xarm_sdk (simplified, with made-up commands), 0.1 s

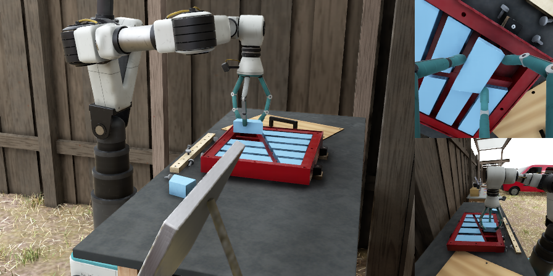R 471 66 103, 0 -8 -100, -4 100 -8, 63, tips 0 -38 200, 32 20 199, -32 20 199. Base. Camera 883 -1421 521, -33 90 -30, 94 35 0
arm.set_servo_cartesian([471.1, 66.2, 103.4, -175.4, -0.2, -177.7])
arm.set_gripper_position(306)
arm.move_thumb(0.0, -38.2, 199.8)
arm.move_index(31.7, 20.0, 199.4)
arm.move_middle(-32.2, 19.9, 199.2)
base.move(0.0, 0.0, 0.0)

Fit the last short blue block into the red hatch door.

arm.set_servo_cartesian([472.0, 64.8, 98.9, -175.8, 0.2, -177.7])
arm.set_gripper_position(303)
arm.move_thumb(0.0, -36.9, 199.7)
arm.move_index(32.4, 19.6, 199.5)
arm.move_middle(-32.9, 19.6, 199.2)
base.move(0.0, -0.1, 0.0)
